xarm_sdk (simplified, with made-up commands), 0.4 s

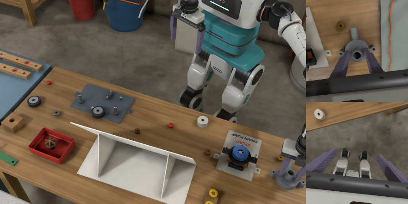R 374 6 1093, 0 0 -100, 0 -100 0, 128. L 481 629 898, 0 0 -100, -37 93 0, 46. Base. Camera 1295 718 2002, -48 -47 -74, -70 71 1
right.set_servo_cartesian([373.6, 6.4, 1093.0, -179.9, -0.1, -0.1])
right.set_gripper_position(850)
left.set_servo_cartesian([481.5, 628.7, 898.0, 179.9, -0.2, -158.2])
left.set_gripper_position(306)
base.move(0.0, 0.0, 0.0)

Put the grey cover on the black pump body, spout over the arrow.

left.set_servo_cartesian([481.5, 628.7, 900.0, 179.8, -0.2, -158.2])
left.set_gripper_position(2)
base.move(0.2, -0.1, 0.0)
